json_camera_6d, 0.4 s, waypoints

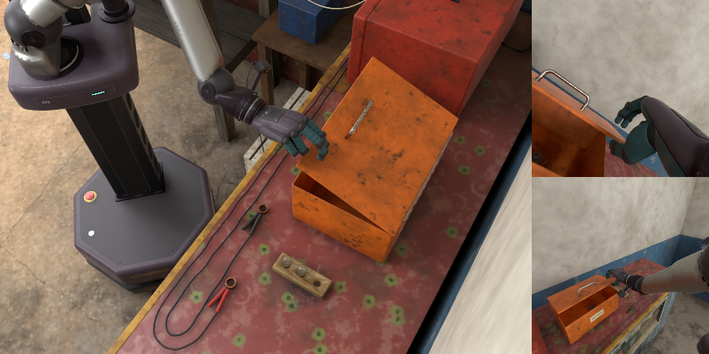R 96 -50 1071, 56 68 47, 63 1 -78, 29, tips 15 26 124, 23 70 124, 6 70 124, -9 40 61, -21 39 55. Camera 1137, -5 -52 -85
{"arm": {"position": [0.096, -0.050, 1.071], "rotation": [0.538, -0.729, 0.424, 0.629, 0.013, -0.777], "gripper": 0.029, "thumb": [0.015, 0.026, 0.124], "index": [0.023, 0.070, 0.124], "middle": [0.006, 0.070, 0.124], "ring": [-0.009, 0.040, 0.061], "little": [-0.021, 0.039, 0.055]}}

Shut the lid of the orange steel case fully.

{"arm": {"position": [0.086, -0.030, 1.121], "rotation": [0.538, -0.731, 0.420, 0.633, 0.021, -0.774], "gripper": 0.031, "thumb": [0.015, 0.023, 0.124], "index": [0.023, 0.070, 0.126], "middle": [0.006, 0.069, 0.125], "ring": [-0.010, 0.040, 0.063], "little": [-0.021, 0.039, 0.058]}}
